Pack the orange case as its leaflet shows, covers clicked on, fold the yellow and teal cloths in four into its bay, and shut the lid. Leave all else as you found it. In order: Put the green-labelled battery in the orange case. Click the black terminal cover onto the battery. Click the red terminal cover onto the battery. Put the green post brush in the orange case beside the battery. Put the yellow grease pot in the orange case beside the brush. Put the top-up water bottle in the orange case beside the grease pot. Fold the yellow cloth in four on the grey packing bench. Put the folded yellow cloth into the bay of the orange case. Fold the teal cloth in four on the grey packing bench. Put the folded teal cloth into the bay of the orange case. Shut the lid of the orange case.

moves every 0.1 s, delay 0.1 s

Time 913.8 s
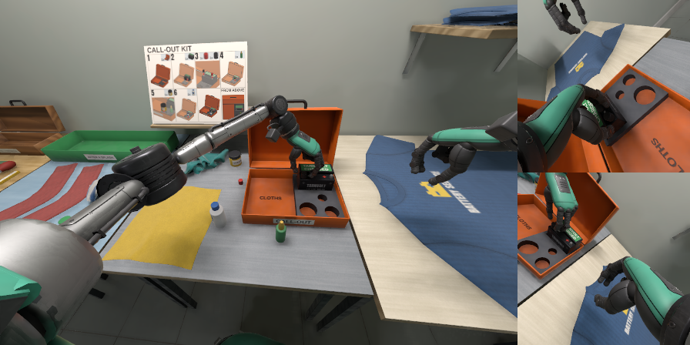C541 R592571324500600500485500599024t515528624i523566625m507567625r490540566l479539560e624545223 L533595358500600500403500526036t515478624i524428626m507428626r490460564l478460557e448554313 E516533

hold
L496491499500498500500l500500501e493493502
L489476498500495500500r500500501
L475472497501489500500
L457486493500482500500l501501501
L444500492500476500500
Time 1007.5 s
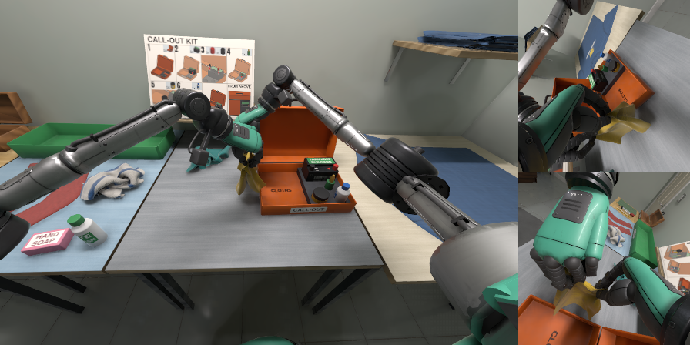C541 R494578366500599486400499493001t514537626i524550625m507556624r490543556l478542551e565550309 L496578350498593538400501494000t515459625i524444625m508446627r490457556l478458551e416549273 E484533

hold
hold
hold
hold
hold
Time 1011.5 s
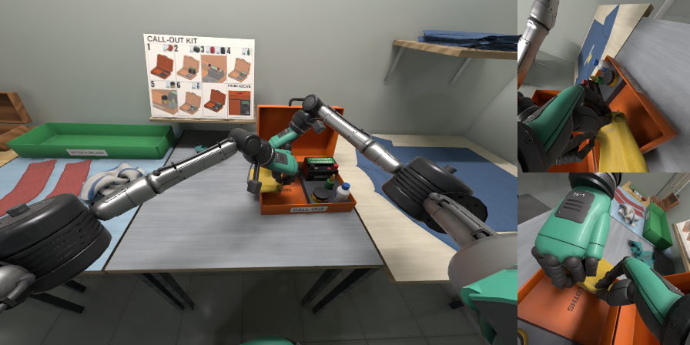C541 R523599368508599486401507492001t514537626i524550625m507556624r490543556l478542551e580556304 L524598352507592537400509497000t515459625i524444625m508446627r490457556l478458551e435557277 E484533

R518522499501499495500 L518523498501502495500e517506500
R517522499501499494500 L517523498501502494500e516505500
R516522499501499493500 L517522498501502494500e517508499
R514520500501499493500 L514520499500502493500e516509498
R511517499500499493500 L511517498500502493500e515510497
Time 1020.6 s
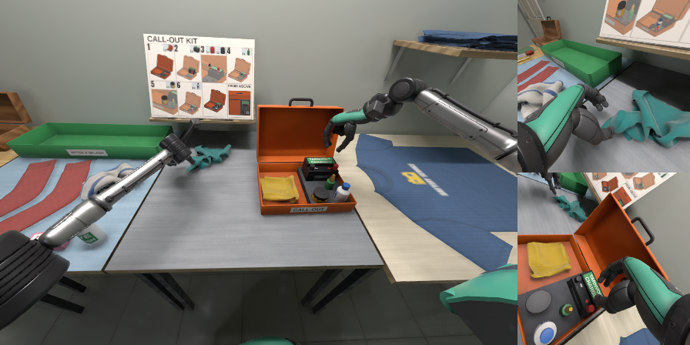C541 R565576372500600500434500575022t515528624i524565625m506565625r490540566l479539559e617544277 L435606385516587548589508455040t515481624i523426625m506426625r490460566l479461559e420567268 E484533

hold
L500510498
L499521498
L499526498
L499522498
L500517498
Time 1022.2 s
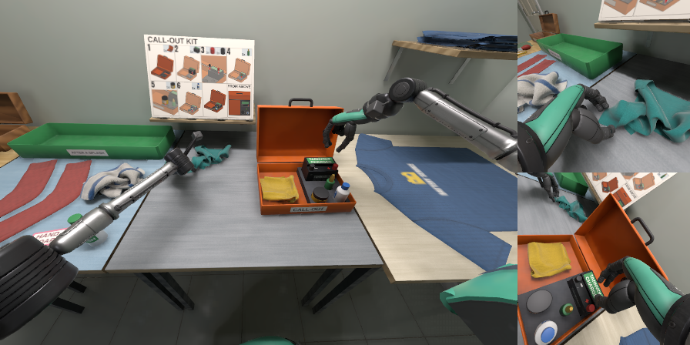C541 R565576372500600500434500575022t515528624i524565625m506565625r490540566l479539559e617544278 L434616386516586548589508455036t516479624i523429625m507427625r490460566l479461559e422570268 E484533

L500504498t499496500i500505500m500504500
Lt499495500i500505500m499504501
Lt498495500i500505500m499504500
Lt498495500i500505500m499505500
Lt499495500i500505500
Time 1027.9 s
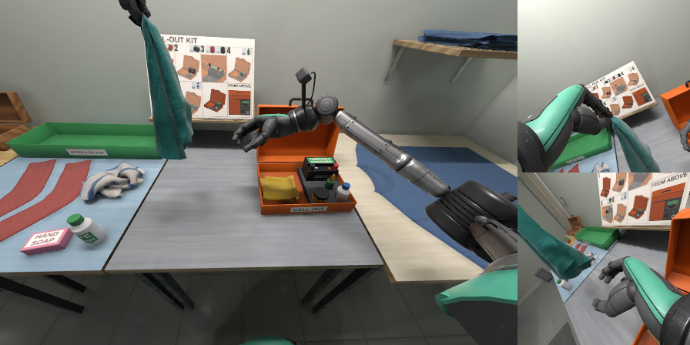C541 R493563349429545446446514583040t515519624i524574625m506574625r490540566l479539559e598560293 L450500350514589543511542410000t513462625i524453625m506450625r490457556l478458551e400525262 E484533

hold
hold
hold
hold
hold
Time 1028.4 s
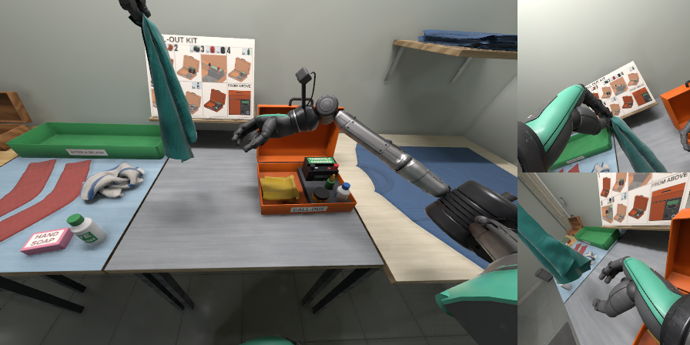C541 R493563349429545446446514583040t515519624i524574625m506574625r490540566l479539559e598560293 L450500350514589543511542410000t513462625i524453625m506450625r490457556l478458551e400525262 E484533

hold
hold
hold
hold
hold
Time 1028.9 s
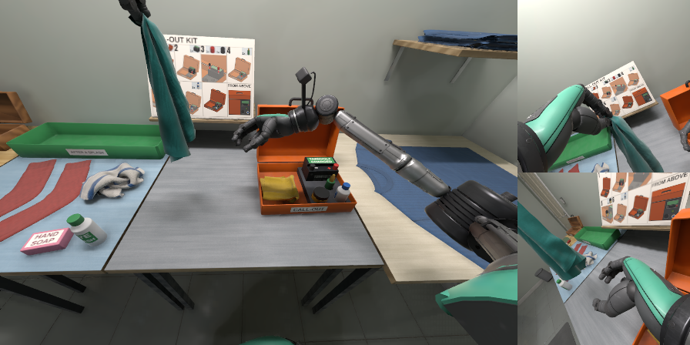C541 R493563349429545446446514583040t515519624i524574625m506574625r490540566l479539559e598560293 L450500350514589543511542410000t513462625i524453625m506450625r490457556l478458551e400525262 E484533

hold
hold
hold
hold
hold
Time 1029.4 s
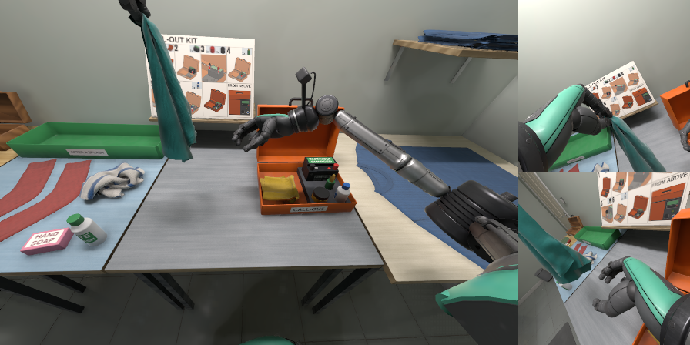C541 R493563349429545446446514583040t515519624i524574625m506574625r490540566l479539559e598560293 L450500350514589543511542410000t513462625i524453625m506450625r490457556l478458551e400525262 E484533

hold
hold
hold
hold
hold
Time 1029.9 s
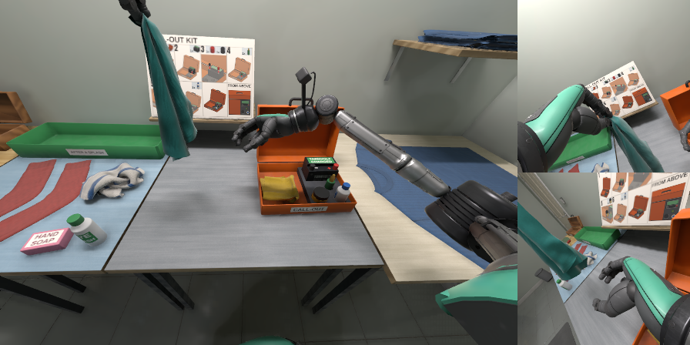C541 R493563349429545446446514583040t515519624i524574625m506574625r490540566l479539559e598560293 L450500350514589543511542410000t513462625i524453625m506450625r490457556l478458551e400525262 E484533

hold
hold
hold
hold
hold
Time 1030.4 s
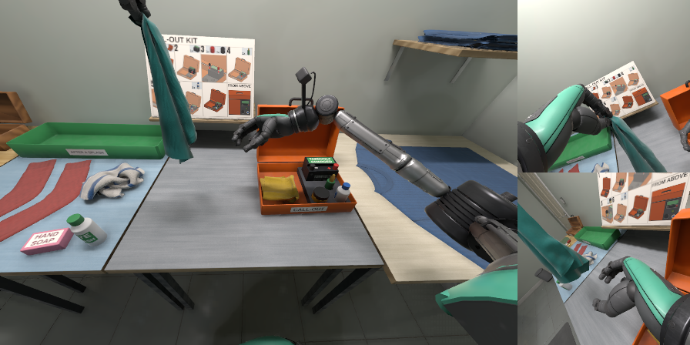C541 R493563349429545446446514583040t515519624i524574625m506574625r490540566l479539559e598560293 L450500350514589543511542410000t513462625i524453625m506450625r490457556l478458551e400525262 E484533

hold
hold
hold
hold
hold
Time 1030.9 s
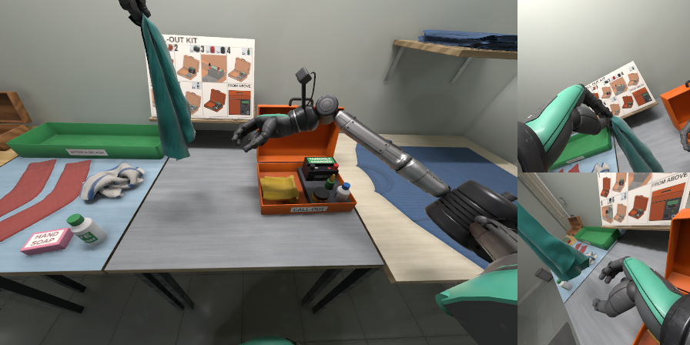C541 R493563349429545446446514583040t515519624i524574625m506574625r490540566l479539559e598560293 L450500350514589543511542410000t513462625i524453625m506450625r490457556l478458551e400525262 E484533

hold
hold
hold
hold
hold
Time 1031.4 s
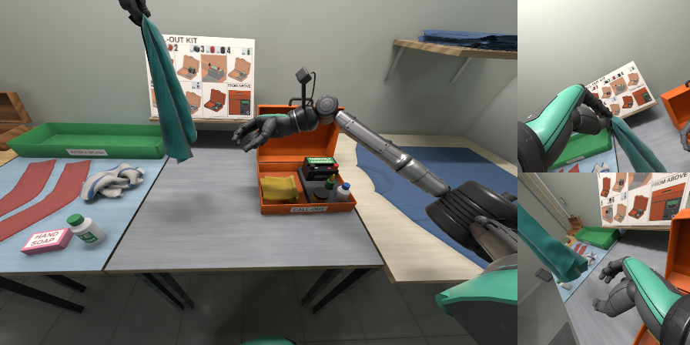C541 R493563349429545446446514583040t515519624i524574625m506574625r490540566l479539559e598560293 L450500350514589543511542410000t513462625i524453625m506450625r490457556l478458551e400525262 E484533

hold
hold
hold
hold
hold
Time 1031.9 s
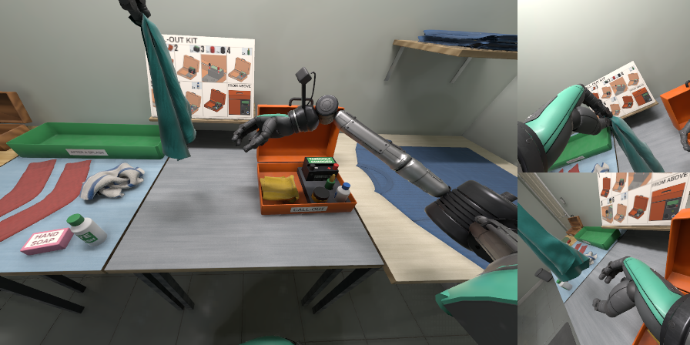C541 R493563349429545446446514583040t515519624i524574625m506574625r490540566l479539559e598560293 L450500350514589543511542410000t513462625i524453625m506450625r490457556l478458551e400525262 E484533

hold
hold
hold
hold
hold
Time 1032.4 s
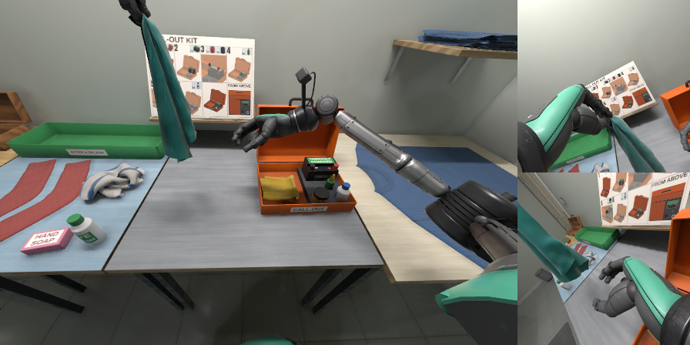C541 R493563349429545446446514583040t515519624i524574625m506574625r490540566l479539559e598560293 L450500350514589543511542410000t513462625i524453625m506450625r490457556l478458551e400525262 E484533

hold
hold
hold
hold
hold
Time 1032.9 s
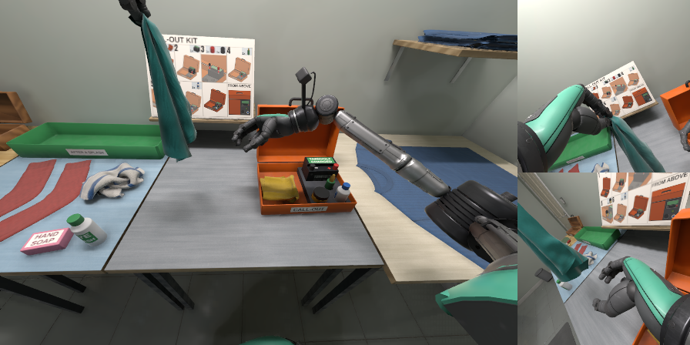C541 R493563349429545446446514583040t515519624i524574625m506574625r490540566l479539559e598560293 L450500350514589543511542410000t513462625i524453625m506450625r490457556l478458551e400525262 E484533

hold
hold
hold
hold
hold
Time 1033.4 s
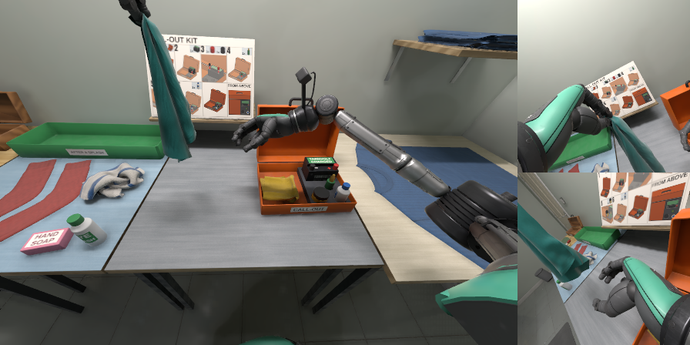C541 R493563349429545446446514583040t515519624i524574625m506574625r490540566l479539559e598560293 L450500350514589543511542410000t513462625i524453625m506450625r490457556l478458551e400525262 E484533

hold
hold
hold
hold
hold
hold
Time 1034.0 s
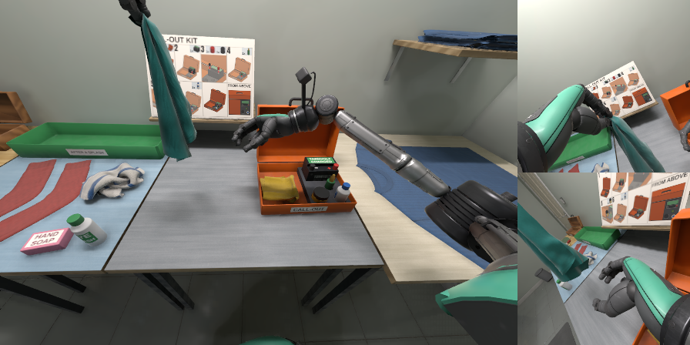C541 R493563349429545446446514583040t515519624i524574625m506574625r490540566l479539559e598560293 L450500350514589543511542410000t513462625i524453625m506450625r490457556l478458551e400525262 E484533

hold
hold
hold
L501500500496512506500
L501499501491523512500
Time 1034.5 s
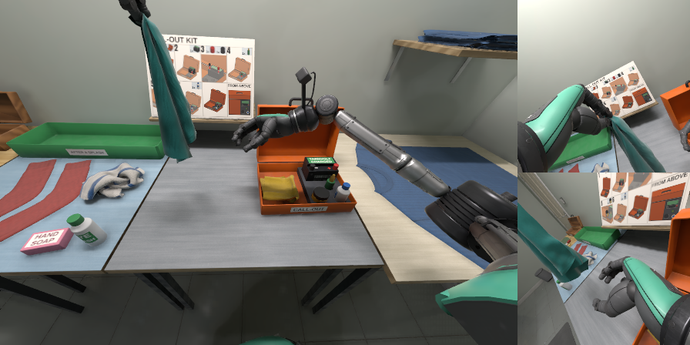C541 R493563349429545446446514583040t515519624i524574625m506574625r490540566l479539559e598560293 L450500350514589543510541410000t513462625i524453625m506450625r490457556l478458551e400525262 E484533

L501499501489530514500
L501499500490530514500
L501500500492530515500
L502499499494530517500
L503500499496530518500
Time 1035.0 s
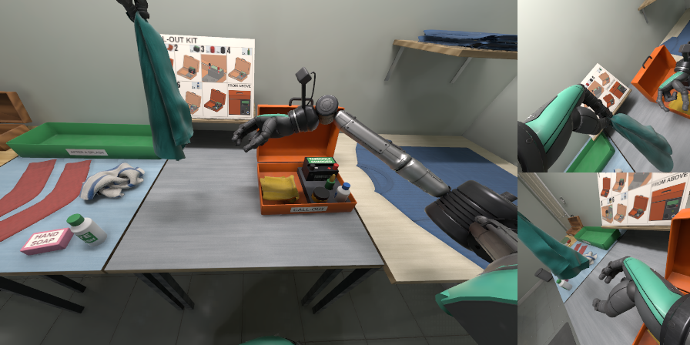C541 R493563349429545446446514583040t515519624i524574625m506574625r490540566l479539559e598560293 L450500351508597522460523411000t512462625i524453625m506450625r490457556l478458551e407519266 E484533

L503501498499530518500
L503501498500530518500
L502501497501530518500
L502501496504530518500
L502502495507530516500
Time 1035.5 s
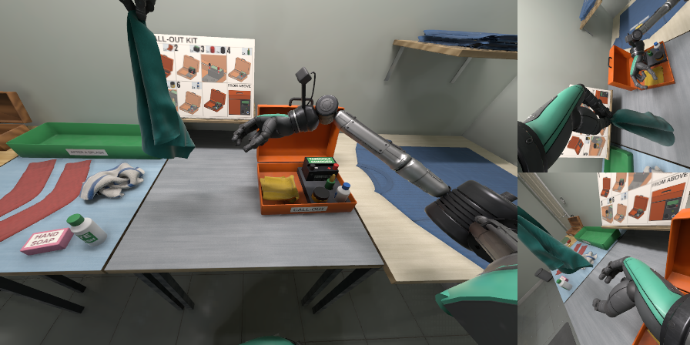C541 R493563349429545446446514583040t515519624i524574625m506574625r490540566l479539559e598560293 L450500351486597521415499448000t512462625i524453625m506450625r490457556l478458551e419509270 E484533

L501502495509530515500
L500502495510529515500
L500502495512530514500e499498498
L501502495513530512500e493499496
L499502494515530509500
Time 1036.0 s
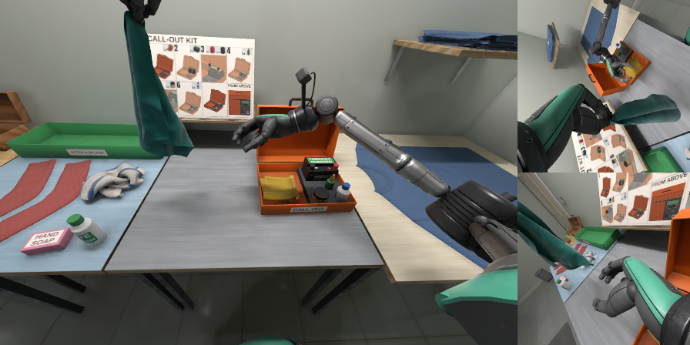C541 R493563349429545446446514583040t515519624i524574625m506574625r490540566l479539559e598560293 L450500351479586547402479495000t512461625i524453624m506450625r490457556l478458551e421508270 E484533

L498503494516530507500
L497503496517530506500
L498502497516528506500
L499502497510518504500
hold
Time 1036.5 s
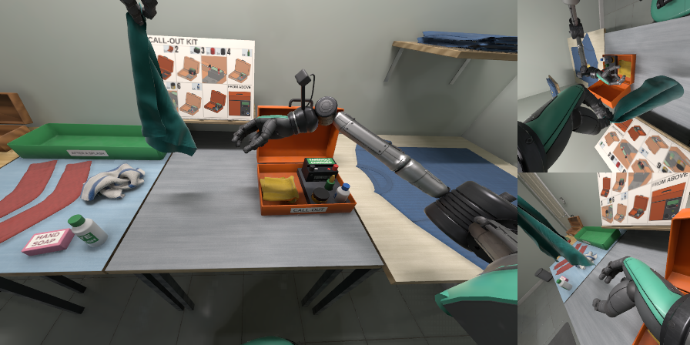C541 R492564349429545446446514583040t515519624i524574625m506574625r490540566l479539559e598560293 L450500351498569573412464532000t511461625i524454624m506450625r490457556l478458551e413514269 E484533

hold
L501500498500500500500
hold
hold
hold
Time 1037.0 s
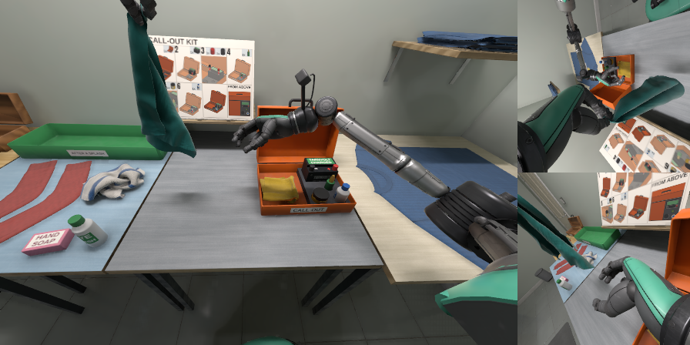C541 R492563349429545446446514583040t515519624i524574625m506574625r490540566l479539559e598560293 L450500351502566575415462536000t511461625i524454624m506450625r490457556l478458551e413515269 E484533

hold
hold
hold
hold
hold
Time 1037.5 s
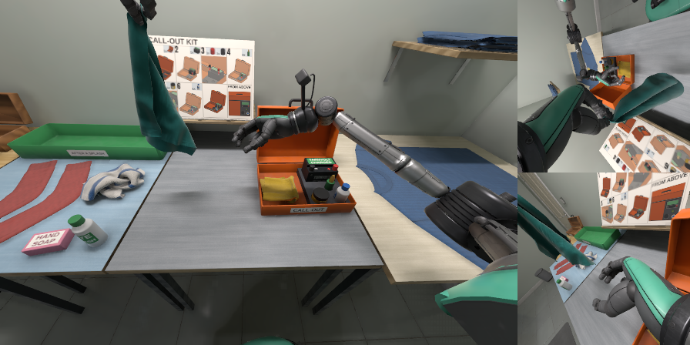C541 R492563349429545446446514583040t515519624i524574625m506574625r490540566l479539559e598560293 L450500351502566575415462536000t511461625i524454624m506450625r490457556l478458551e413515269 E484533

hold
hold
hold
hold
hold
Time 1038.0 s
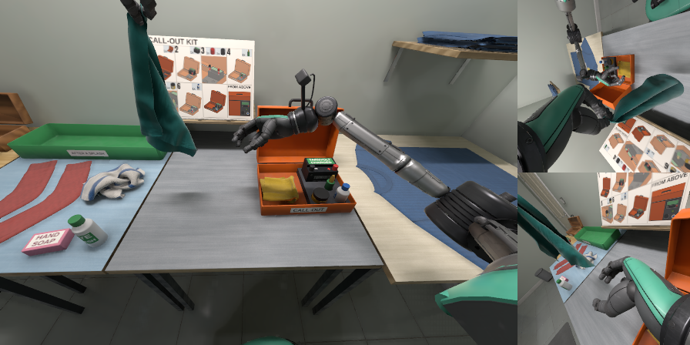C541 R492563349429545446446514583040t515519624i524574625m506574625r490540566l479539559e598560293 L450500351502566575415462536000t511461625i524454624m506450625r490457556l478458551e413515269 E484533

hold
hold
hold
hold
hold
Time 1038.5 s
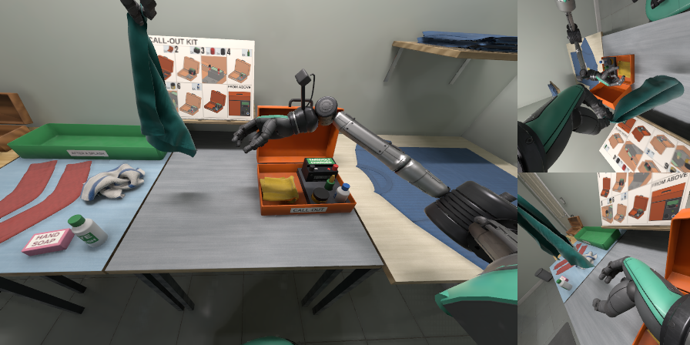C541 R492563349429545446446514583040t515519624i524574625m506574625r490540566l479539559e598560293 L450500351502566575415462536000t511461625i524454624m506450625r490457556l478458551e413515269 E484533

hold
hold
hold
hold
hold
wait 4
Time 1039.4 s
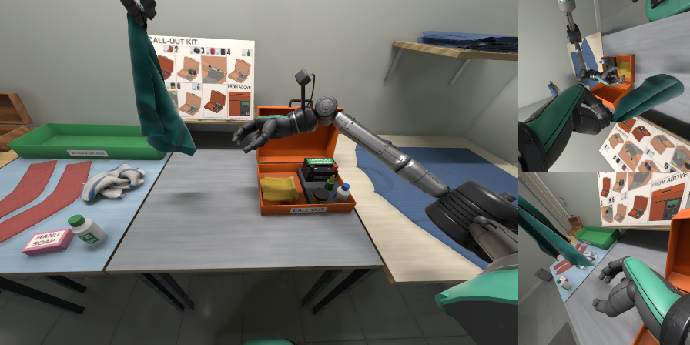C541 R492563349429545446446514583040t515519624i524574625m506574625r490540566l479539559e598560293 L450500351502566575415462536000t511461625i524454624m506450625r490457556l478458551e413515269 E484533

hold
hold
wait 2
R498499497500502501500t500502500
R484494492500511507500t500505500i500495500m500496500
R470489487501519513500
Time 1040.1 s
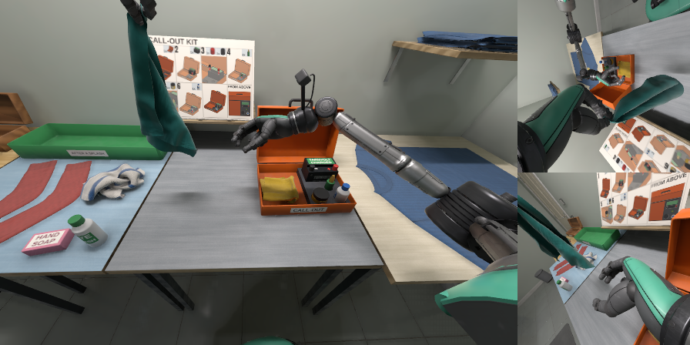C541 R492563349428545446447514583040t515519624i524574625m506574625r490540566l479539559e598560293 L450500351502566575415462536000t511461625i524454624m506450625r490457556l478458551e413515269 E484533

R467487484502521514500m500496500
R472488485502518513500t500505499m500499500
R474489486501516511500t500501500m500499500
R474491486500515511500t500503500i499498500m500498500e485520503
R473491486501515511500t500498500i499500500m500499500e472542500
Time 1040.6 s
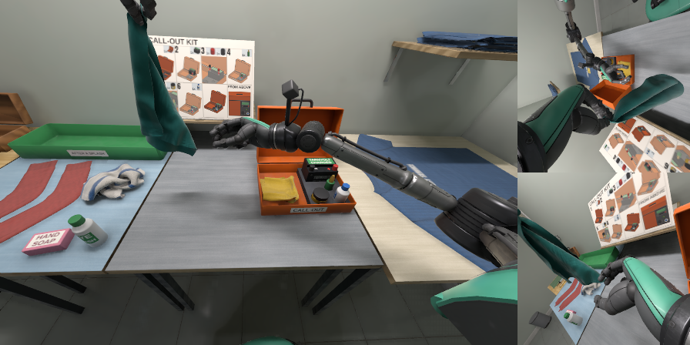C541 R476557344407527475475503597029t515526624i524569625m506570625r490540566l479539559e601561290 L450500351502566575415462536000t511461625i524454624m506450625r490457556l478458551e413515269 E484533

R473492486501515511500e458561492
R472490487501517512500t500498500i500501500e443568484
R468489486501520514500e425569474
R465489485501522514500e417561466
R476492489500516510500e439537474
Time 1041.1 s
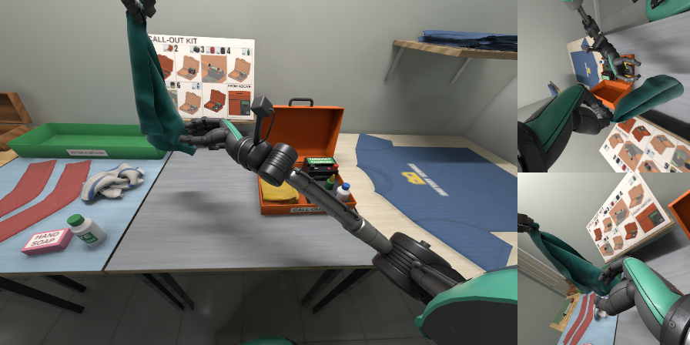C541 R463551339400509500500500600030t515524624i523569625m506569625r490540566l479539559e580588283 L450500350502566575415462536000t511461625i524454624m506450625r490457556l478458551e413514268 E484533

Re471513489
R499501499
hold
hold
hold
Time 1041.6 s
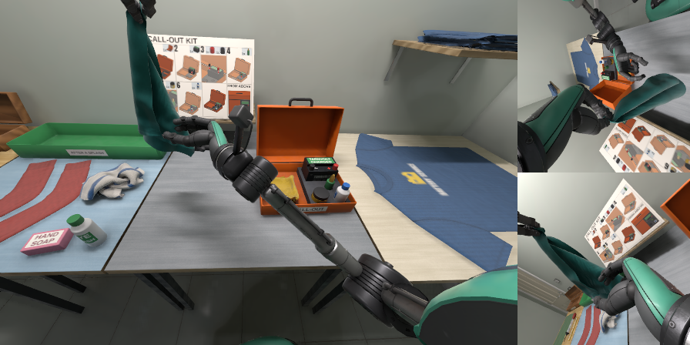C541 R457548337401500514514500599030t515524624i523569625m506569625r490540566l479539559e564598276 L450500351502566575415462536000t511461625i524454624m506450625r490457556l478458551e413514268 E484533

hold
R499500498
R499500499
hold
hold
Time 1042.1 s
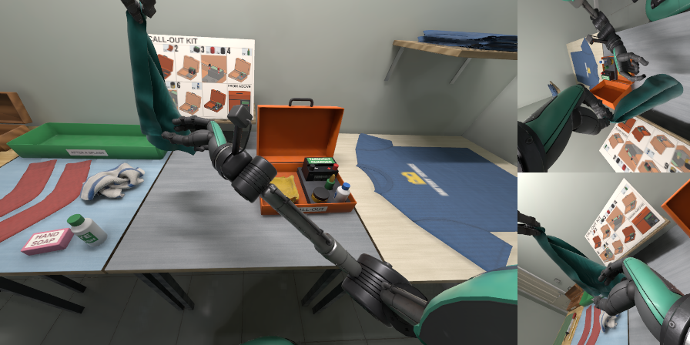C541 R456548337401500514514500599030t515524624i523569625m506569625r490540566l479539559e564598276 L450500351502566575415462536000t511461625i524454624m506450625r490457556l478458551e413514269 E484533

hold
hold
hold
hold
hold
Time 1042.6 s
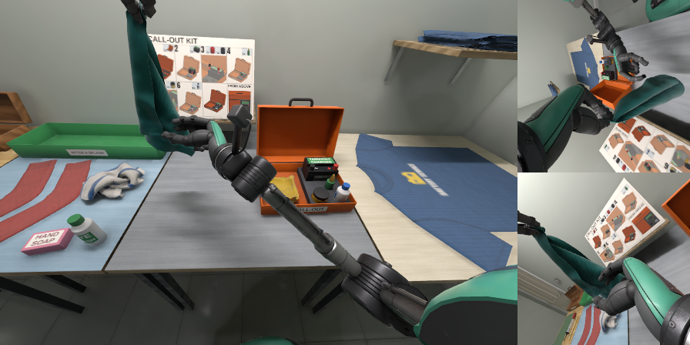C541 R456548337401500514514500599030t515524624i523569625m506569625r490540566l479539559e564598276 L450500351502566575415462536000t511461625i524454624m506450625r490457556l478458551e413514269 E484533

hold
hold
hold
hold
hold
